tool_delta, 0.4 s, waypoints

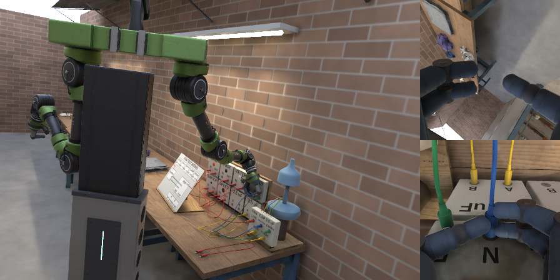R 328 628 1736, 12 99 7, -63 2 77, 2, tips 0 -8 126, 12 11 130, -12 10 131. L -795 391 1609, 4 66 75, -70 55 -45, 24, tips 0 21 130, 12 -20 131, -12 -20 130. Base. Camera 808, 2 19 98, 99 -13 0

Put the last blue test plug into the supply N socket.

R501501500500499500504t500492502i500505499m500505498 L501497501500500500501t500499500i500500500m500500500 B500500500
